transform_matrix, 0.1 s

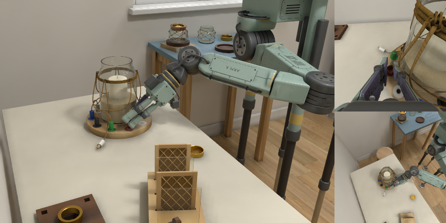R 716 116 56, 78 1 -63, 0 -100 -1, 12. Base. Camera 966 988 522, -35 -83 -44, -92 38 2
matrix: 0.625 0.003 0.780 0.716 -0.010 -1.000 0.011 0.116 0.780 -0.015 -0.625 0.056; gripper: 0.012
base: 0.000 0.000 0.000

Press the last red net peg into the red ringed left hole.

matrix: 0.629 -0.111 0.769 0.716 -0.084 -0.994 -0.075 0.115 0.773 -0.018 -0.635 0.050; gripper: 0.007
